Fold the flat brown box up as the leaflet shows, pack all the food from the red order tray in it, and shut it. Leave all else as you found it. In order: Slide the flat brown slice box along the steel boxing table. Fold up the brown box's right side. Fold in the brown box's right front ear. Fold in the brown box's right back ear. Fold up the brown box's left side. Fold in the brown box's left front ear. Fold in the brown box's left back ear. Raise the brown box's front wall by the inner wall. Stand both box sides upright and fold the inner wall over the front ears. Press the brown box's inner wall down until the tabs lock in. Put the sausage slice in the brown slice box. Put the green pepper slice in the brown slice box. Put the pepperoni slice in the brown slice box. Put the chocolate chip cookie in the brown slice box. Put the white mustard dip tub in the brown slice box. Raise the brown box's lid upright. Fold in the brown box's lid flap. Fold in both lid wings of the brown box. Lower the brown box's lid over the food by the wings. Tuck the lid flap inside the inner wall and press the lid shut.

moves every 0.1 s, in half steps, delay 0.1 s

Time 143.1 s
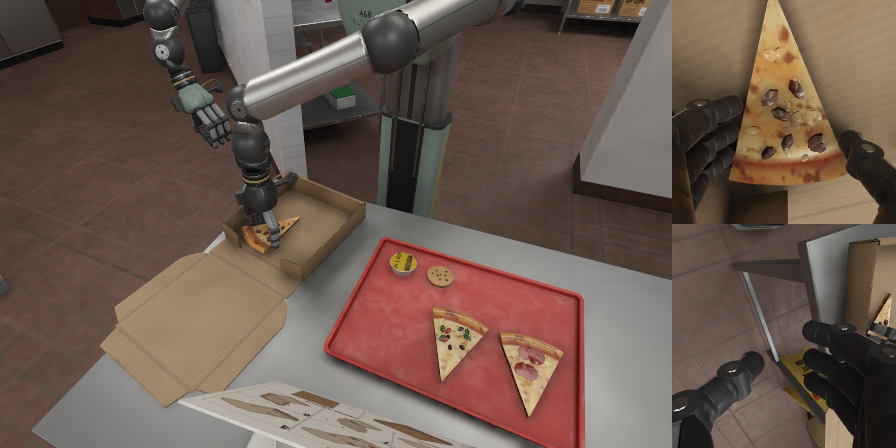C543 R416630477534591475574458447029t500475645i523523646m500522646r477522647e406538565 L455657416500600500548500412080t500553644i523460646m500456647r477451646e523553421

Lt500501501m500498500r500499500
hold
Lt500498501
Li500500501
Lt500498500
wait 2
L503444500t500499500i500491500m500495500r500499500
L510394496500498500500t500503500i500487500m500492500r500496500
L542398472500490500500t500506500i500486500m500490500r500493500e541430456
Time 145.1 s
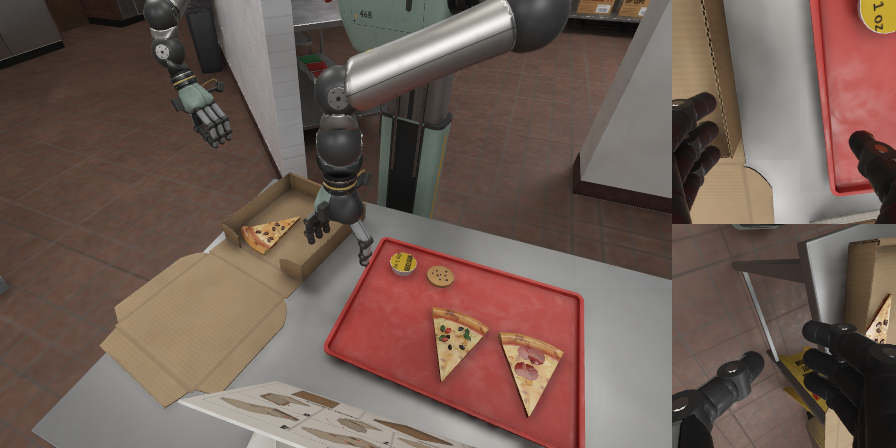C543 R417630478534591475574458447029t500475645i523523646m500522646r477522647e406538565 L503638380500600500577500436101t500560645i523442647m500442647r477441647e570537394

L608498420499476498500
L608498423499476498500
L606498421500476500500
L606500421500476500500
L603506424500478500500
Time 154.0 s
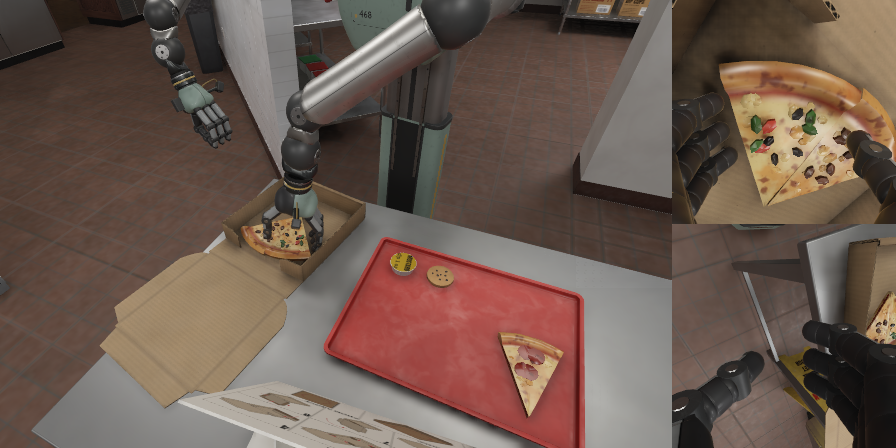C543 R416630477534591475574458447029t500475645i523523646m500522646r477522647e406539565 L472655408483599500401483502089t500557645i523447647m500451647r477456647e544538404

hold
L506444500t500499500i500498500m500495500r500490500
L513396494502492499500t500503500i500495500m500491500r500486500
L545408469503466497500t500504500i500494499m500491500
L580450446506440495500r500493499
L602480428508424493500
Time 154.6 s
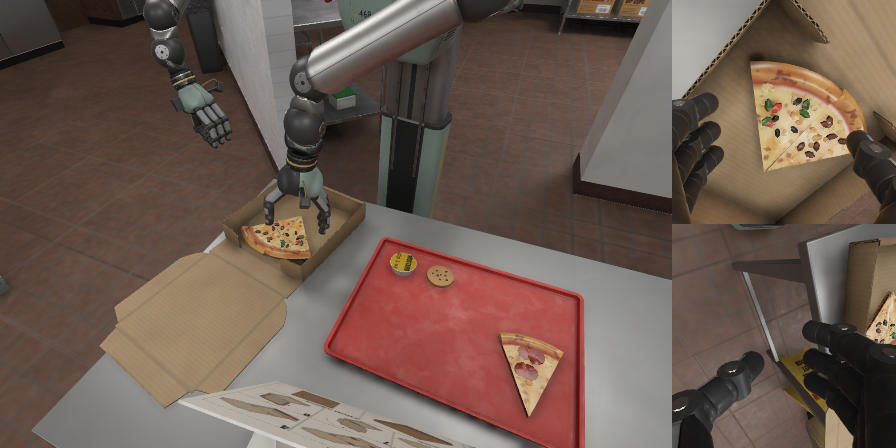C543 R416630478534591475574458447029t500475645i523523646m500522646r477522647e406538565 L478640403485599498402485484099t500559645i523443647m500443647r477443647e551529401

L606496424508420491500i500499500e574502475
L608500423508418491500r500499500e571502481
L605498425506420492500
L605498425506420492500
L606498424506418492500
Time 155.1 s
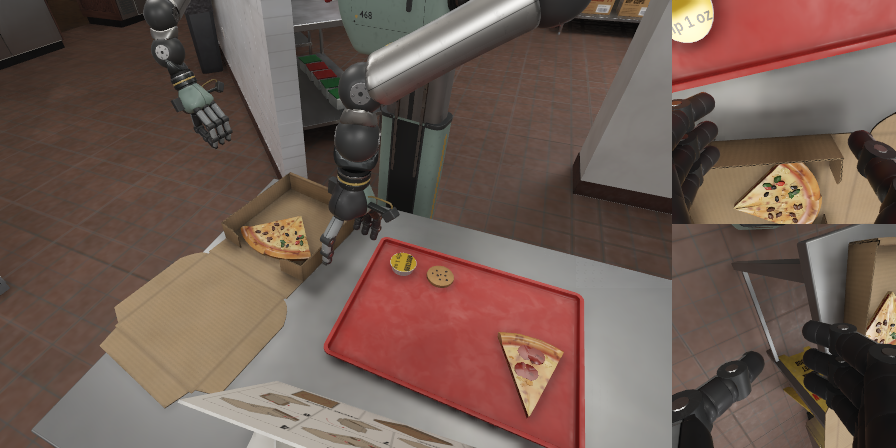C543 R416630477534591475574458447029t500475645i523523646m500522646r477522647e406539565 L506638383494600497439494421101t500560645i523441646m500441647r477441646e573529395

L606498424508418493500
L608500423506418495500
L606500424505420496500e555510500
L607498425502420499500
L606496424500418500500
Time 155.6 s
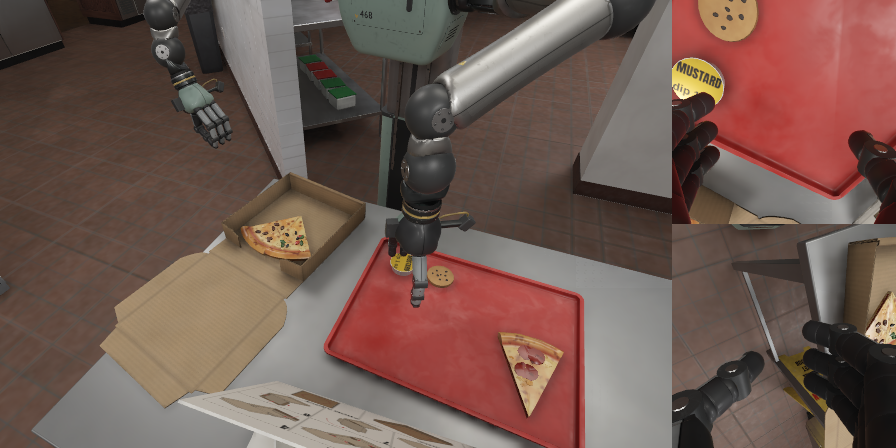C543 R417630477534591475574458447029t500475645i523523646m500522646r477522647e406539565 L535638362500600500511500401101t500560645i523441646m500441647r477441646e592533393

L609500424499418498500
L607500425500418500500
L605498425500420500500
L605500425500420500500e510516502
L602506428500422500500e499518498
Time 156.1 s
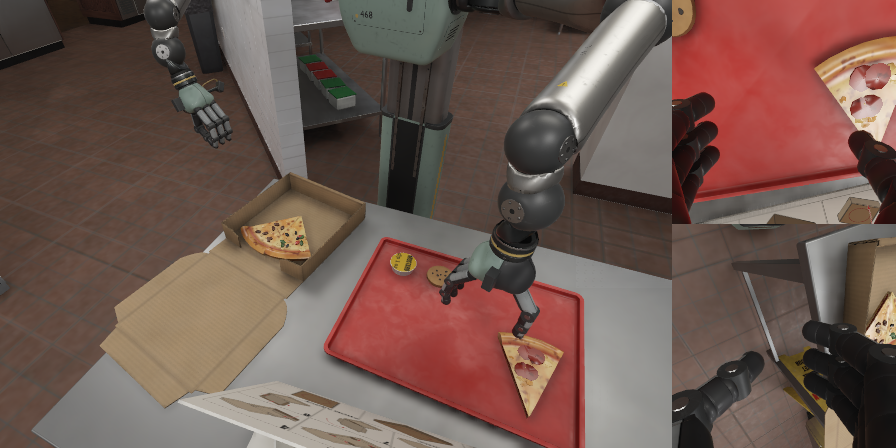C543 R417630477534591475574458447029t500475645i523523646m500522646r477522647e406539565 L564638341500600500578500437101t500560645i523441646m500441647r477441646e607537395

L585534442499436498500e482532497
L562556459499452498500
L533540480499474498500
L510514494
hold
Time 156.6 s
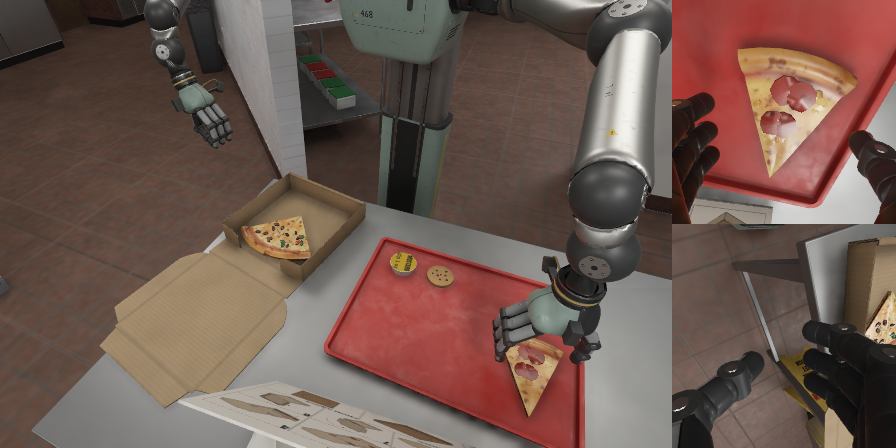C543 R417630477534591475574458447029t500475645i523523646m500522646r477522647e406538565 L581647329500600500597500478101t500560645i523441646m500441647r477441646e604545394

hold
hold
hold
L498498504
hold
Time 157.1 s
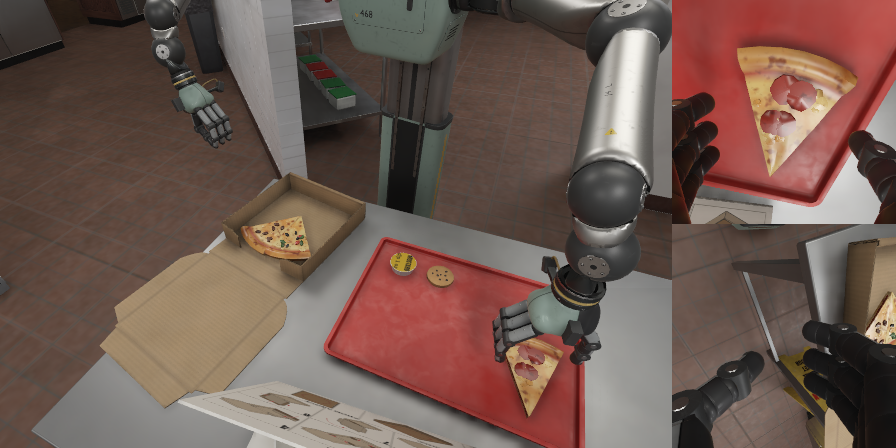C543 R417630477534591475574458447029t500475645i523523646m500522646r477522647e406538565 L581647329500600500597499477101t500560645i523441646m500441647r477441646e604545394

hold
L501498504
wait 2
L505518509500498500500
L509538516500496500500
L509544513
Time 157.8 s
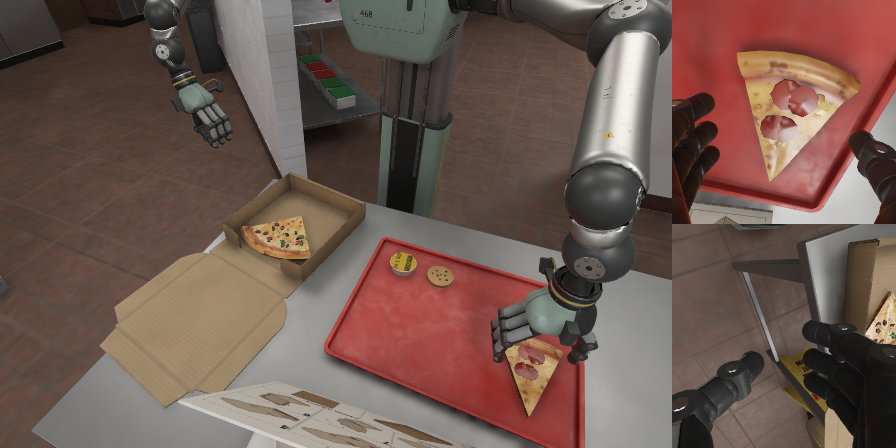C543 R417630477534591475574458447029t500475645i523523646m500522646r477522647e406538565 L581650330501600500598499478101t500560645i523441646m500441647r477441646e605545394

L502538506
L497526503
L495514504
L498504504
L500500503
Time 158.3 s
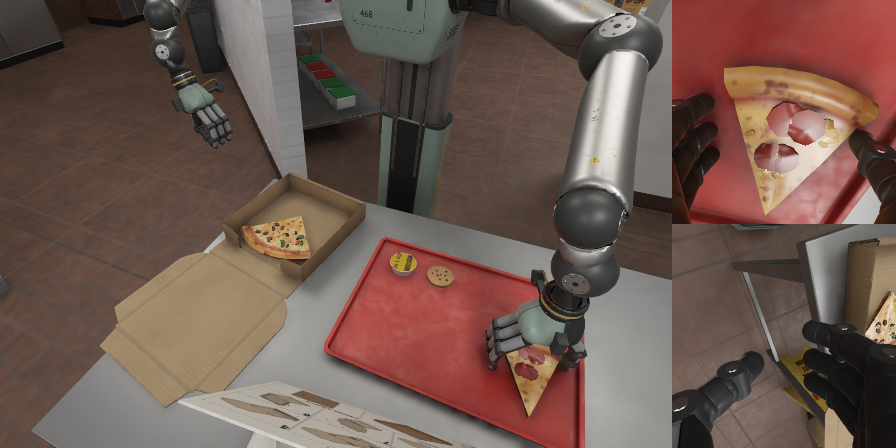C543 R417630477534591475574458447029t500475645i523523646m500522646r477522647e406538565 L581658331501600500598499479101t500560645i523441646m500441647r477441646e604550394

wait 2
Lt500498500i500502500m500502500r500502500
Lt500494500i500506500m500505500r500506500
Lt500491500i500509500m500509500r500509500
Lt500489500i500511500m500511500r500511500
Li500511500m500511500r500511500
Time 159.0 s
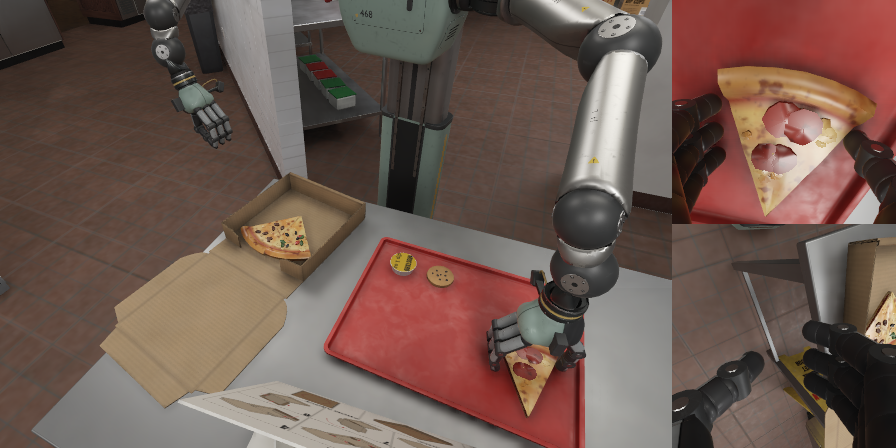C543 R417630477534591475574458447029t500475645i523523646m500522646r477522647e406538565 L581658331501600500598499479090t500555645i523448646m500447647r477447646e604551394

Lt500496500i500505500m500511500r500511500
Lt500507500i500499500m500511500r500511500
Lt500502500i500502500m500499500r500499500
Lt500496500i500504500m500498500r500498500
Lt500491500i500506500m500499500r500498500
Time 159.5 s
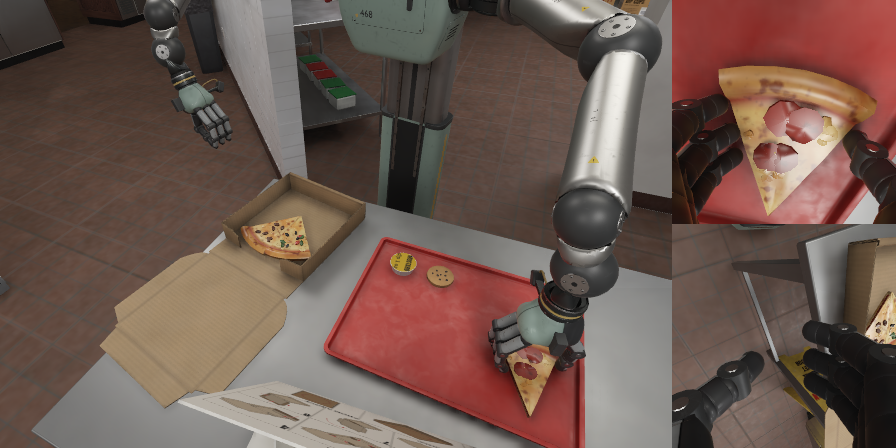C543 R417630477534591475574458447029t500475645i523523646m500522646r477522647e406538565 L581658331501600500598499479080t500555645i523451646m500458647r477459647e604551394

Lt500488500i500509500m500506500r500505500
Li500510500m500507500r500506500
Lt500490500i500511500m500507500
Lt500490500i500511500r500504500
hold
L501494504t500490500m500506499
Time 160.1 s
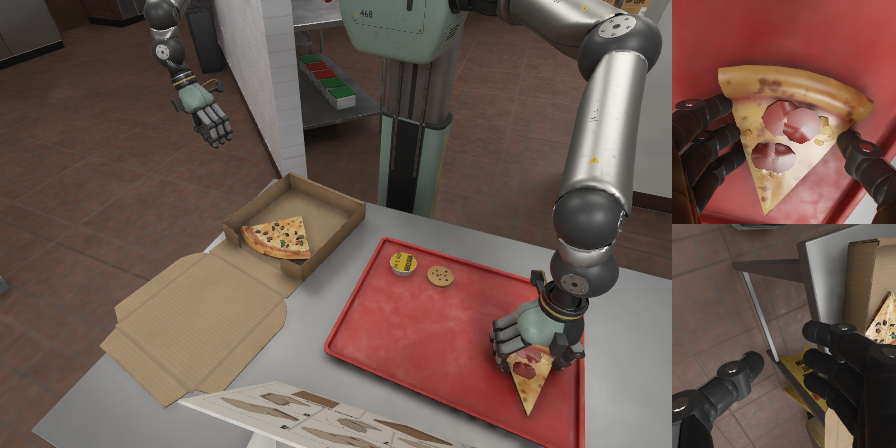C543 R417630477534591475574458447029t500475645i523523646m500522646r477522647e406538565 L581658331500600500598499479074t500550645i523454647m500459647r477463647e604551394

L501476504
L500448503
L498412507
L488390516
L460414545501498502500
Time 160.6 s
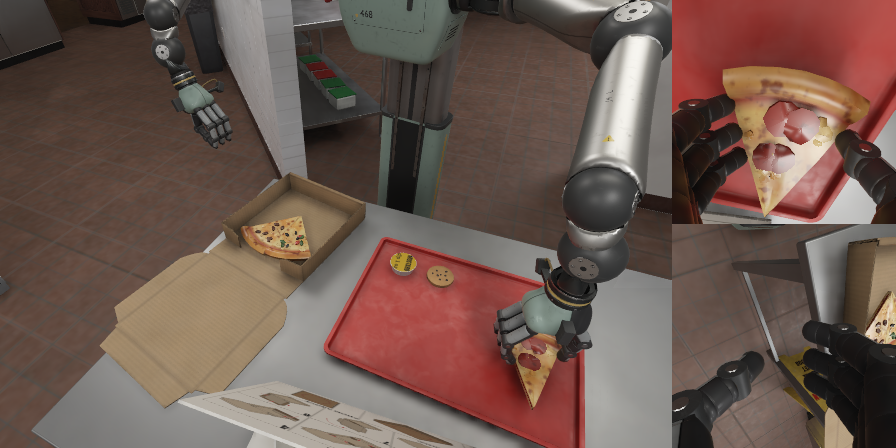C543 R417630477534591475574458447029t500475645i523523646m500522646r477522647e406538565 L580648332500600499598500479071t500549645i523456647m500460646r477464647e608545395

L428454576501494502500t500490500i500509500m500506500r500502500e519470507
L413484592502494499500
L407494594502494499500
L408500593500494500500
L410500594501494502500
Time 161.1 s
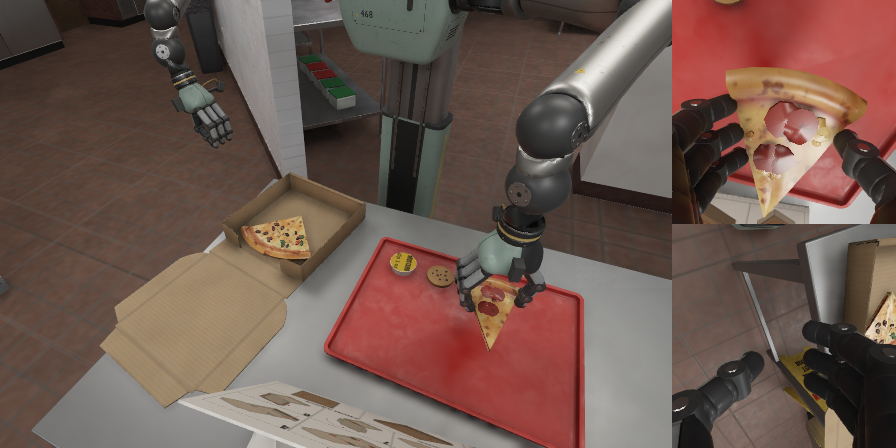C543 R417630477534591475574458447029t500475645i523523646m500522646r477522647e406538565 L562636350500600499599500483069t500548645i523457647m500462647r477465647e613538397

L410498594501496502500e460496490
L410498594501496502500e447486488
L410496594501494502500e437482488
L411498593501494504500t500490499i500508499m500506499r500503499e438492490
L411500593501494507500e440506491
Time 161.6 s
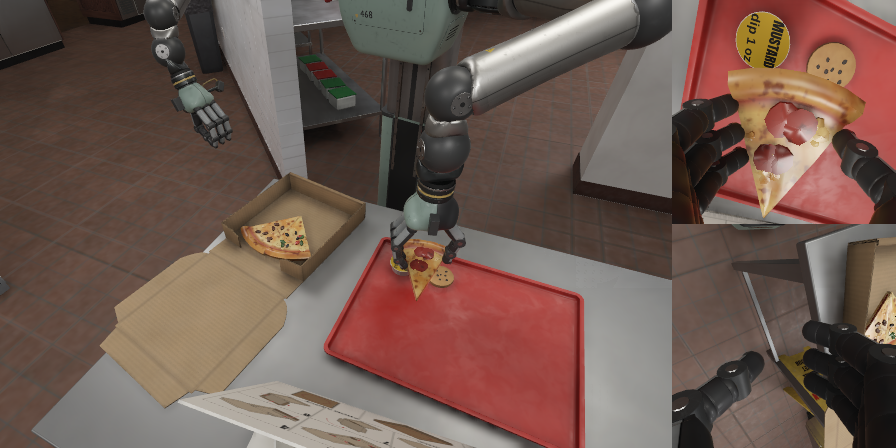C543 R417629477534591475574458447029t500475645i523523646m500522646r477522647e406539565 L537636375500600499599500488067t500547645i523458647m500462647r477465647e603536394

L411498593502494509500e438508493
L412500594504494510500e435510495
L411498593502494511500e432510498
L410496594502496511500e425514502
L413498592501496510500e422512504
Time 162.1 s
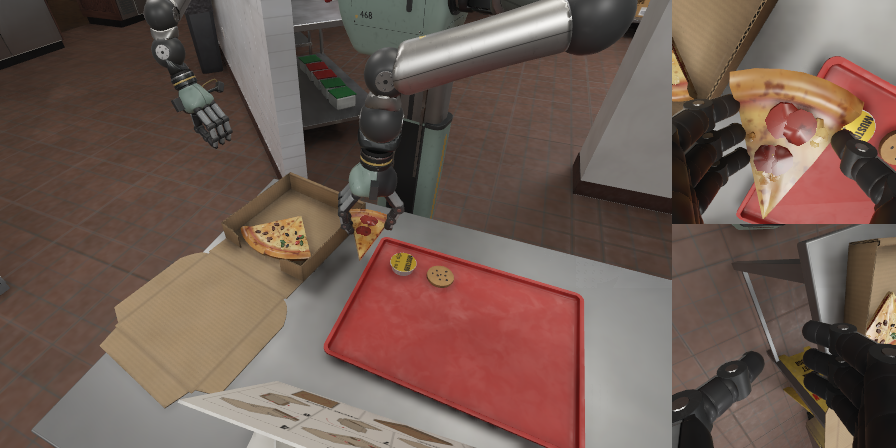C543 R417630477534591475574458447029t500475645i523523646m500522646r477522647e406539565 L512636400492600500600508494065t500546645i523459647m500463646r477466646e586538393

L416504589501494510500e414514511
L420512582501494510500e420520511
L448538556e444540512
L478564527501500504500e472558508
L497570508e493554504
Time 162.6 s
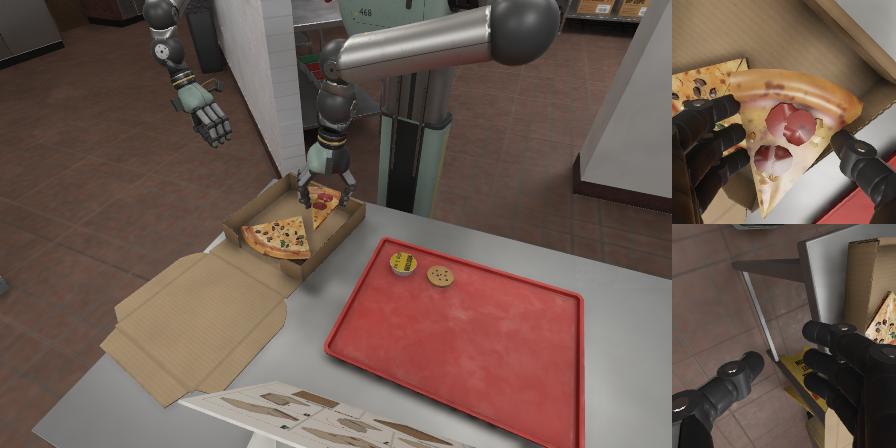C543 R416630477534591475574458447029t500475645i523523646m500522646r477522647e406538565 L490640422485599500599515498065t500545645i523459647m500463646r477467646e565543395

L503560500
L506550500
L503530500
L503512500
L503502500
